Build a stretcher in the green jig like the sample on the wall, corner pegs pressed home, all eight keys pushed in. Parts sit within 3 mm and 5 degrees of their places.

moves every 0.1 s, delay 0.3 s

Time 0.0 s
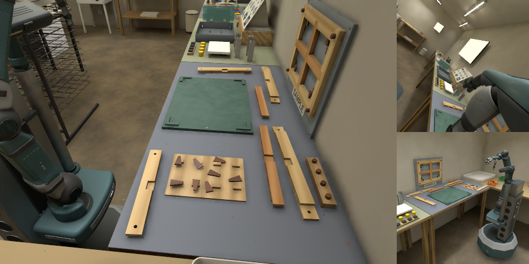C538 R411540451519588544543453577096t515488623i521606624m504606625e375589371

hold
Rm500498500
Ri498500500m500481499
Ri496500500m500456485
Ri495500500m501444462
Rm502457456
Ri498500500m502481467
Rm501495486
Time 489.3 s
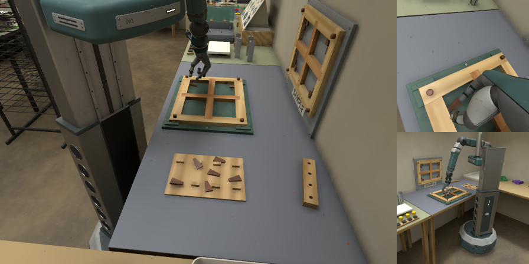C538 R496625520446584496581554523013t515527624i515567625m507544574e486485480

R501499499496511502500
hold
R500500500500501500500
hold
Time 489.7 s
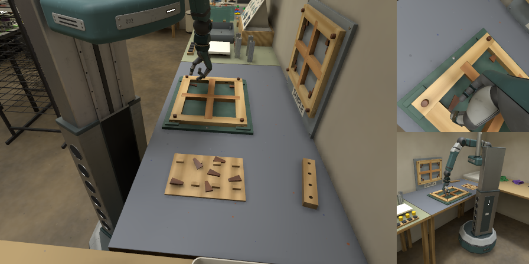C538 R497625520440580505580560494013t515527624i515567625m507544574e487486480

hold
R500506499t500490500i500510500
R500513498
R500515498
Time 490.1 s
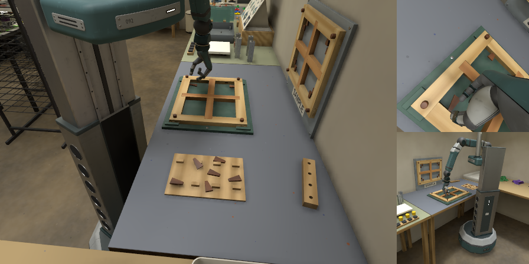C538 R497625520440580505580560493013t515527624i515567625m507544574e487486480

R500512499
R498507500
R496502500
R496500500
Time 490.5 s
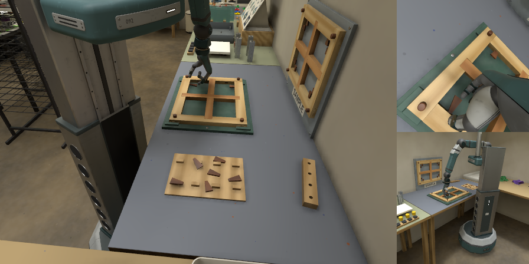C538 R497630519440580505580560493027t515518624i515577625m507544574e487491480

R496500500
R497500500
R497499500
hold
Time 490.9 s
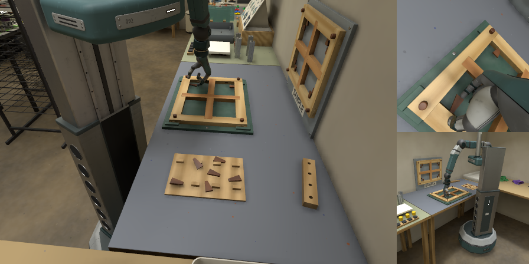C538 R495631519440580505580560493028t515517624i515577625m507544574e486492481

hold
Ri501499501
hold
R499500499
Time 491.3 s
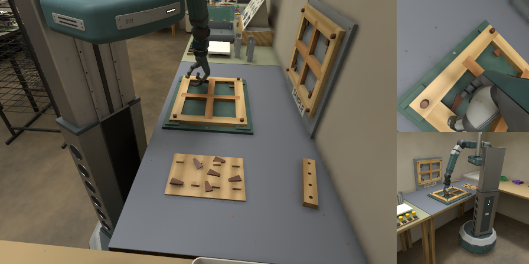C538 R495630519440580505580560493028t515517624i515577626m507544574e486491481

R497501499i500499500
R496501499
R495500499
hold
R496499498i500497500
R496498498
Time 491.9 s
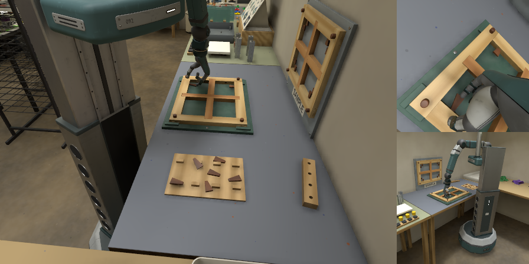C538 R494630519440580506580560493029t515517624i515578626m507544574e486491481

R495497498i500496499
R496497499
R497496500i501494499
R497496500i501492500
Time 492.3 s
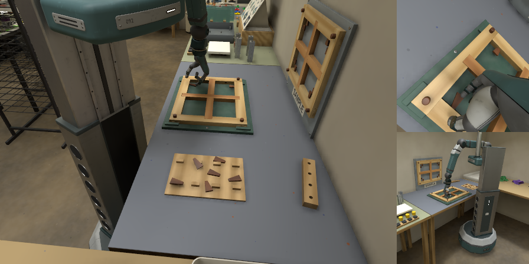C538 R493629519440580506580560493030t515517624i515580626m507544574e485489481

R499498500i501491500
R502500500i501490499
R503503500i502490499
R502505501i502491499
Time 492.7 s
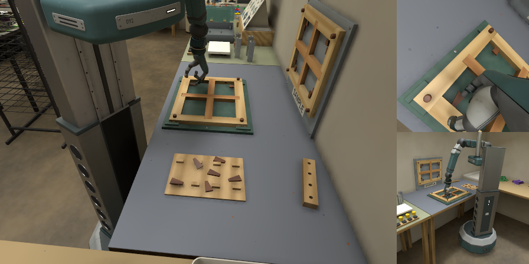C538 R492628519440580506580560493031t515517624i514581625m507544574e485488481

R501505500
R499503500
R496502500i500495500
R493501499i500496500
